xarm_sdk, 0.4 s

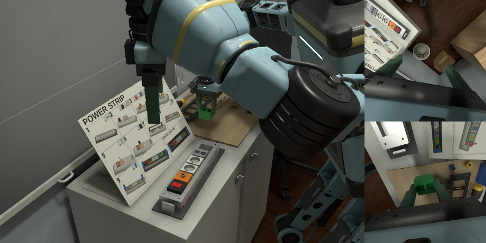R 372 -327 112, 0 -1 -100, 90 -43 1, 45. L 509 263 459, 0 0 -100, 0 100 0, 110. Base. Camera 457 838 753, 1 -86 -51, -100 1 -2
right.set_servo_cartesian([372.4, -327.5, 112.0, 179.7, 0.5, 64.6])
right.set_gripper_position(349)
left.set_servo_cartesian([508.8, 263.1, 459.5, -179.8, 0.2, -180.0])
left.set_gripper_position(850)
base.move(0.0, 0.0, 0.0)

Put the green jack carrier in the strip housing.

right.set_servo_cartesian([380.6, -226.5, 111.0, 179.8, -0.2, 64.6])
right.set_gripper_position(275)
left.set_servo_cartesian([508.6, 263.2, 459.0, -179.8, 0.1, -180.0])
base.move(-0.1, 0.0, 0.0)
